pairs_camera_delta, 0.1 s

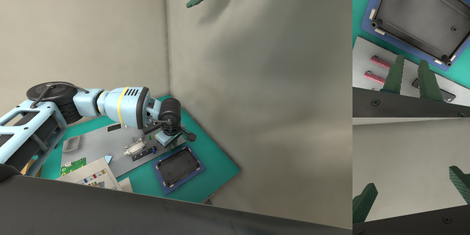R 26 -391 323, -45 -36 82, 30 80 52, 110. L -20 130 523, -1 70 71, -70 51 -51, 23. Base. Camera 1418, 0 -70 -71

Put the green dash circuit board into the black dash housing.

R: position x=+0 y=+0 z=+0 rotation rx=-0.1 ry=+0.1 rz=+0.0 | L: position x=-55 y=-4 z=+4 rotation rx=+0.0 ry=-6.0 rz=-6.1 | base forward=+0 left=+0 turn_left=+0.0
